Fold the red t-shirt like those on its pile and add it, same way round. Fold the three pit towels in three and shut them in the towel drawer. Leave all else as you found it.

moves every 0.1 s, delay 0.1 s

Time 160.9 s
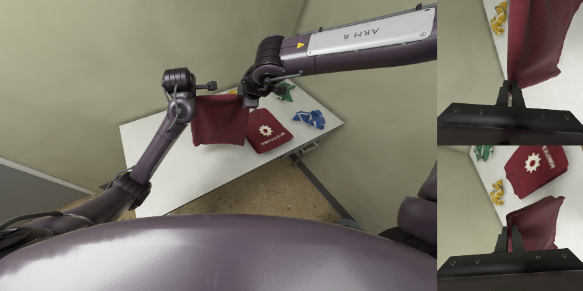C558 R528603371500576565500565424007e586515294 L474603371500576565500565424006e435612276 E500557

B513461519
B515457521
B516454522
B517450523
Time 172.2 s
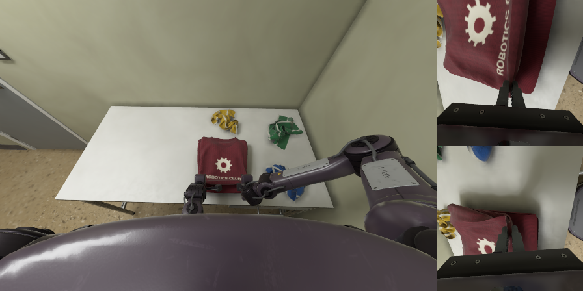C558 R533694311500586551500551414007e596583291 L479694311500586550500550414006e439621208 E500557

hold
R500499499499500500500
R500499498
hold
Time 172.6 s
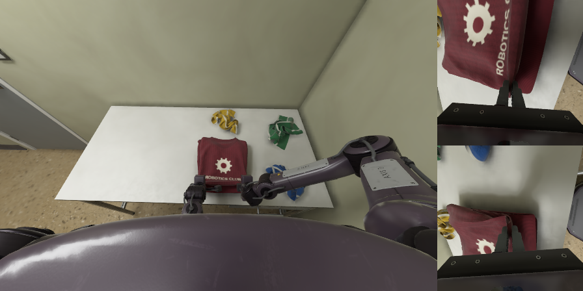C558 R533694311500587550500550413007e596583291 L479694311501587550500550413006e440621208 E500557

hold
hold
R499500499
L499500499
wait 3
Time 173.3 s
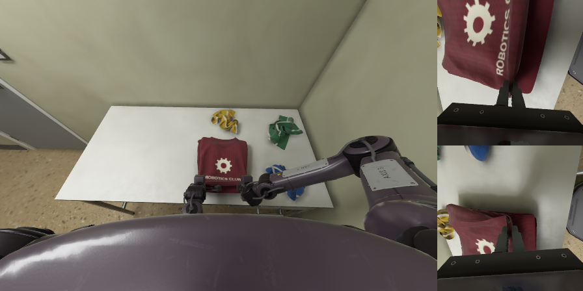C558 R533694311500587550500550413007e596583291 L479694311500587550500550413006e439621208 E500557

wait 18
R499501497 L499501497
R499503494 L499503495
R499504493 L499505493
R499504494 L499505493499500501500
R499504494 L499505493
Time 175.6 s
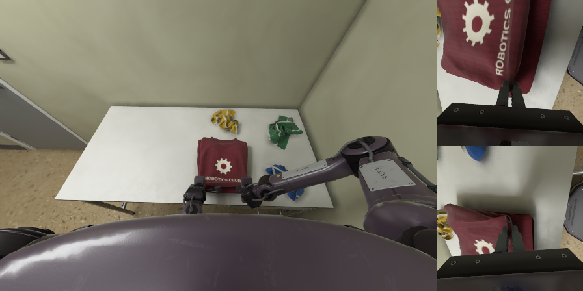C558 R532695309500587550500550413007e595584291 L478695310500586550500550414006e439621207 E500557

R500504493500499499500 L499505494
R500504493 L499505493500499500500
R499504494e500505496 L498505493
R499503495
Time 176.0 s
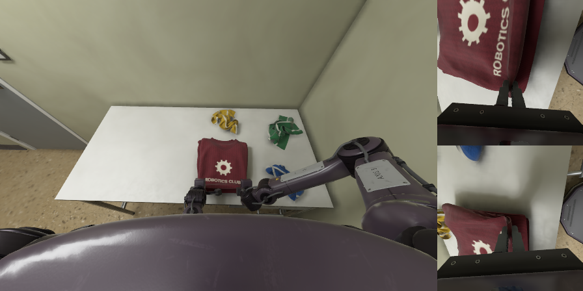C558 R532697307500586551501551414007e594585290 L478697307499586551500551414006e439620206 E500557

hold
L499502497
hold
L499502498
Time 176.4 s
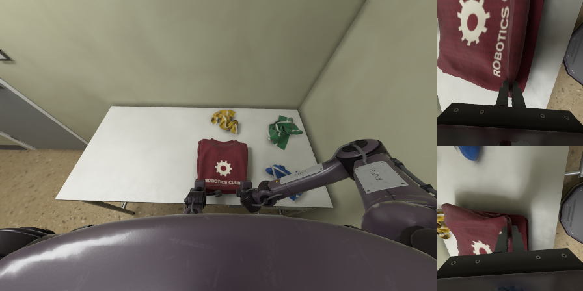C558 R532698307500586551501551414007e594586290 L478698307499586551500551414006e439620206 E500557

hold
R500501498499500500512 L499502498499500500514
R500500497 L499501497
R500498496499500500532 L499499496499500500533
R500498496 L499498496
R499496498 L499498496
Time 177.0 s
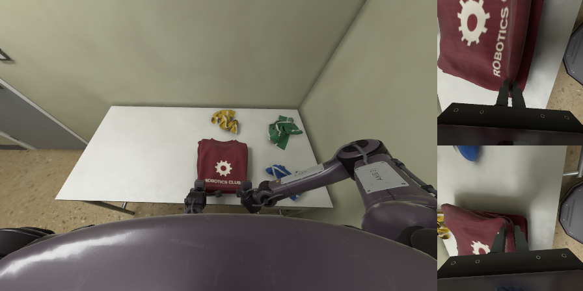C558 R532698306500587550500550413024e594586290 L478697306499586551500551414010e439620205 E500557

R499496498 L499496497
R500495497 L499495497
R500489496 L500490496
R499483494 L500483494e494499497
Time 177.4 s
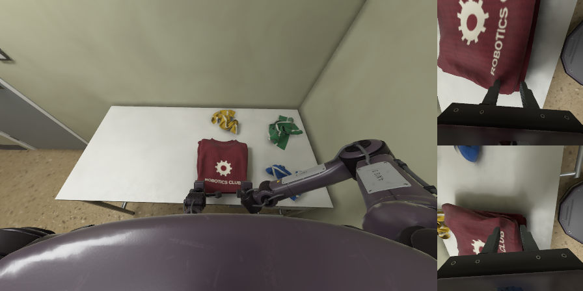C558 R532696305500587550500550413039e595585290 L478696305499587550500550413039e439620204 E500557

R499477492 L500477492
R500473491 L499473492
R499470491 L499470491
R500469490 L500468490
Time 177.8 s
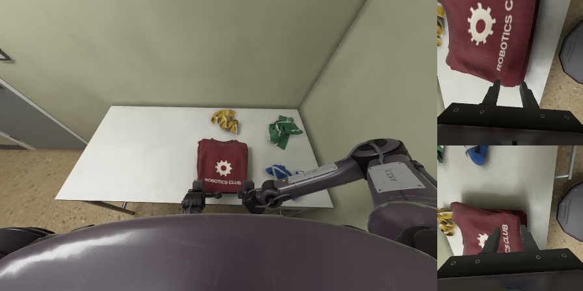C558 R532686302500587550500550413039e601582288 L478686302499587550500550413039e436618201 E500557

R500467489 L500467490
R499468490 L499468490e496499500
R499480494 L499480493
R499493497
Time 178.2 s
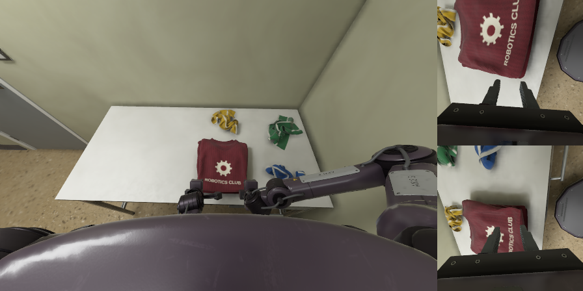C558 R532671298500587550500550413039e609580280 L478671298500587550500550413039e434617200 E500557

hold
L499500500
hold
R500500499
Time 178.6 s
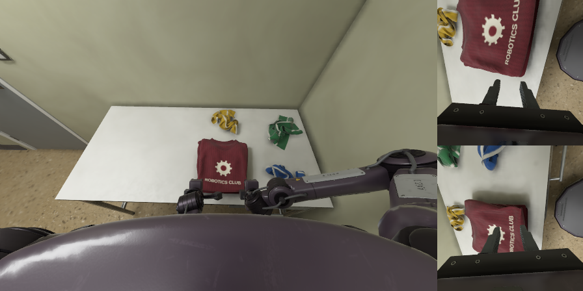C558 R532671298500587550500550413039e610580280 L478671298499587550500550413039e434617200 E500557

B497501500
B488502500
B476504500
B464506499
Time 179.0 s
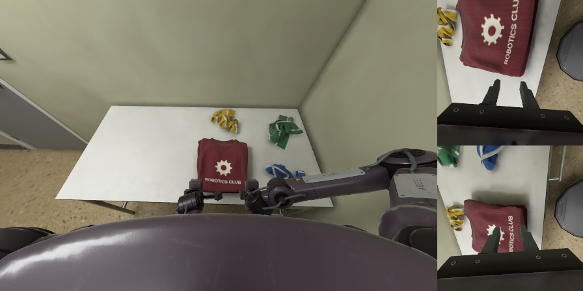C558 R532671297500587550500550413039e609580278 L478671297499587550500550413039e434617198 E500557

B453508499
B445509499
B441510499
B440510499
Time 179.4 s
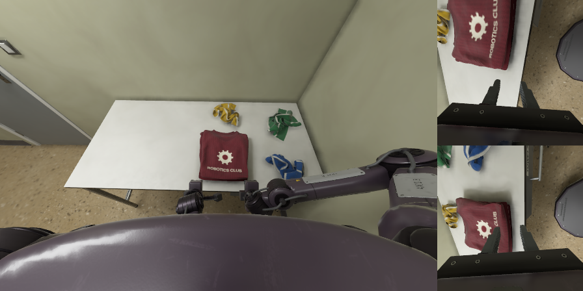C558 R532670297500587550500550413039e609580279 L478671296499587550500550413039e434617198 E500557

B440510499
B444509499
B450508499
B459507499
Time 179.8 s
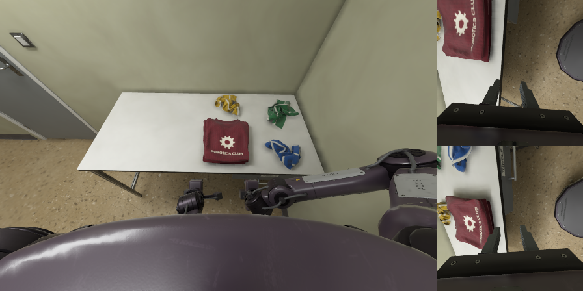C557 R532671298500587550500550413039e610580281 L478671298499587550500550413039e434617201 E500557

B469506500
B481503500
hold
hold
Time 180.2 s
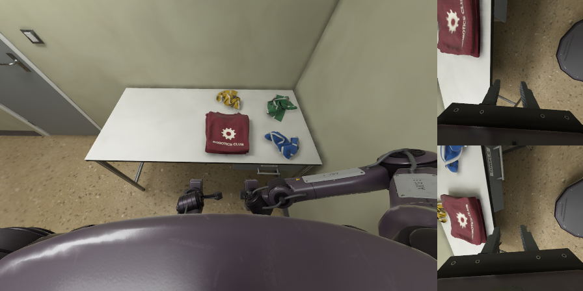C557 R533670299500586550500550414039e610580282 L478671299499586550500550414039e435617202 E500557

hold
hold
hold
hold
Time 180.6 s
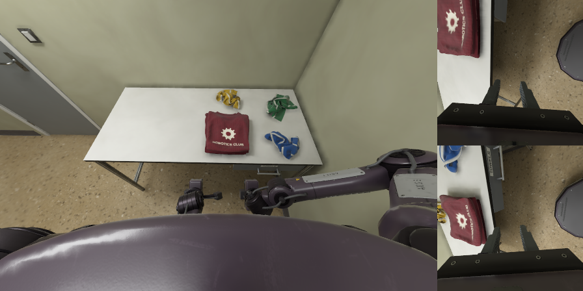C558 R532671297500587550500550413039e609580279 L478671297499587550500550413039e434617199 E500557

hold
hold
hold
hold
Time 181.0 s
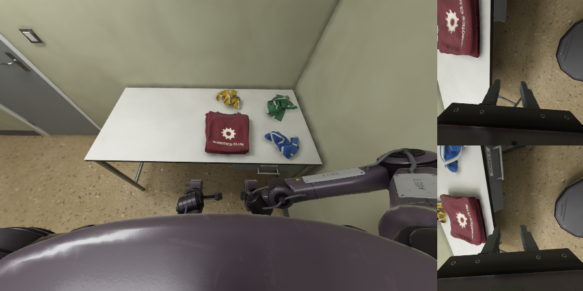C557 R532671298500587550500550413039e610580280 L478671298499587550500550413039e434617200 E500557

hold
R499503498e500504500 L499503498e500504500
R499509498e500510500 L499509498e500510500
R499515499e501516499 L499515499e500517501
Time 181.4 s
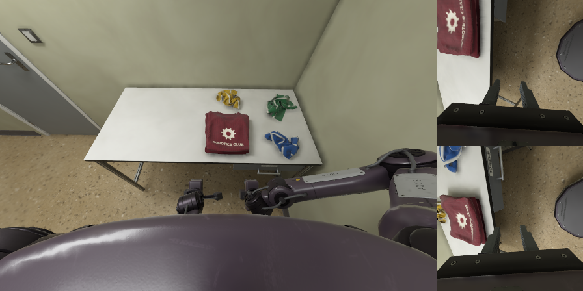C558 R532671298500587550500550413039e609580280 L478671298499587550500550413039e434617200 E500557

R500520499e499519501 L499521499e500520501
R500525499e497520504 L500525499e500521500
R499524499e498520503 L500524499e500520500
R499521499e499519501 L499521499e500520500
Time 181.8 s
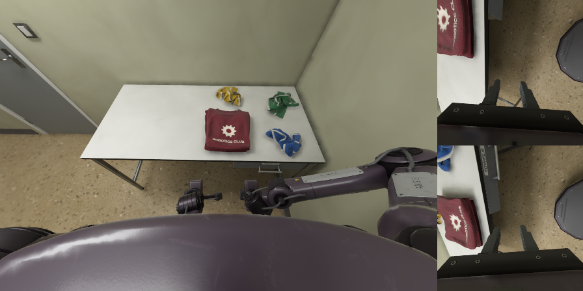C558 R532672298500587550500550413039e609580281 L478672298499587550500550413039e434617200 E500557

R500520499e500520500 L499520499e500520500
R500519499e500520500 L500519499e500520500
R500519499e500520500 L500520499e500520500
R499520499e500520500 L499520499e500520500
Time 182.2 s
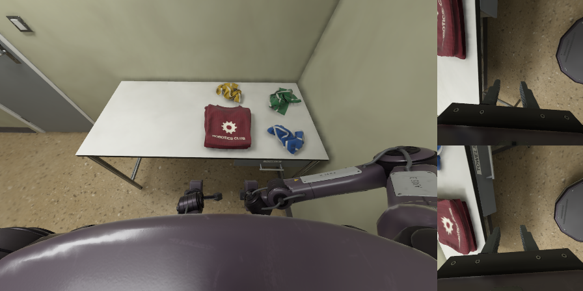C558 R532673298500587550500550413039e608580282 L478673298499587550500550413039e434617200 E500557

R499518499e501520498 L499518499e501520501
R499517499e501520499 L500517499e501520501
R500519499e500520500 L500519499e500520501
R500520499e500520500 L499520499e500520501
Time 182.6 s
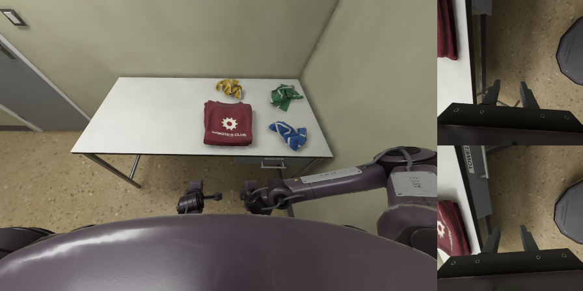C558 R532672298500587550500550413039e608580282 L478672298499587550500550413039e434617200 E500557

R500519499e501520499 L499519499e500520500
R499519500e501520499 L499519499e501520500
R499517499e502521497 L500517499e501521501
R499511499e504520494 L500511499e501520502
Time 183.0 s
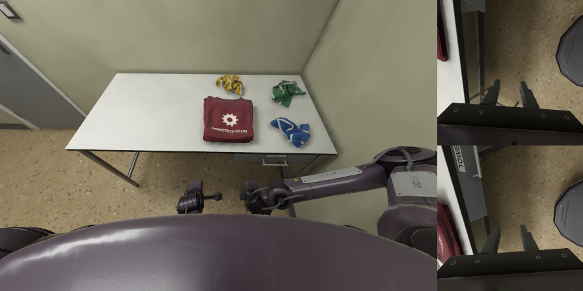C558 R532672298500587550500550413039e609581281 L478672298499587550500550413039e434618200 E500557

R500504499e503511496 L499504500e501511502
Re501502499
hold
hold
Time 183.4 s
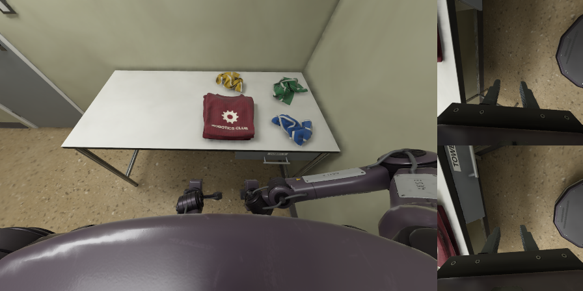C558 R532670298500587550500550413039e610580280 L478670298499587550500550413039e434617200 E500557

hold
R508503504503500500503e497483514 L500500499
R519506510506500500500e492468526
R523506513507500500505e491469524
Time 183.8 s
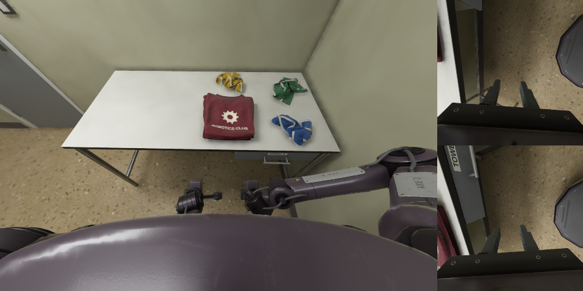C558 R535672299500585552500552415039e608573286 L478671298499587550500550413039e434617200 E500557

R521505511506500500500e502490502
R519504510505500500500e513506484
R520504508505500500500e514511480
R519504509506500500500e510510484
